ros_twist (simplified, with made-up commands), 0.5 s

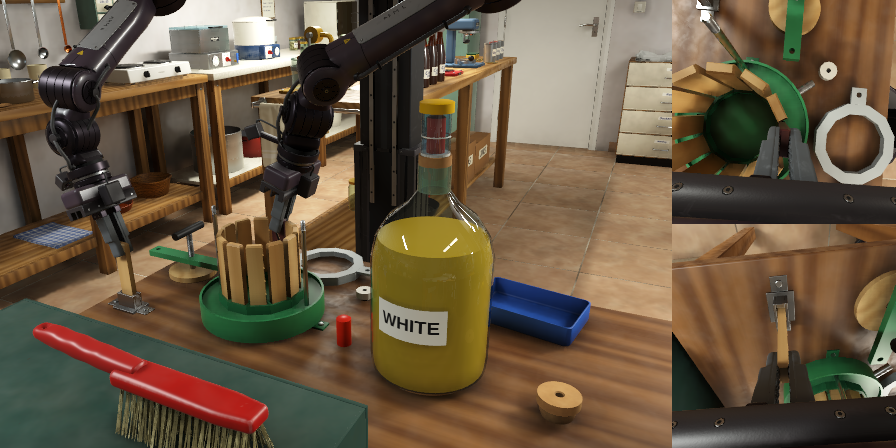R 565 -226 116, 0 35 -94, -100 1 0, 9. L 412 4 147, -1 -34 -94, -100 0 1, 9. Base. Camera 1215 558 511, -82 -45 -36, -47 88 -3

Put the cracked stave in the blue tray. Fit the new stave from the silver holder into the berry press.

right_twist: {linear: {x: -0.063, y: 0.041, z: 0.102}, angular: {x: 0.00, y: 0.00, z: 0.00}}
right_gripper: {position: 0.000}
left_twist: {linear: {x: -0.073, y: 0.058, z: 0.056}, angular: {x: 0.09, y: -0.01, z: -0.03}}
left_gripper: {position: 0.000}
cmd_vel: {linear: {x: 0.000, y: 0.000}, angular: {z: 0.000}}
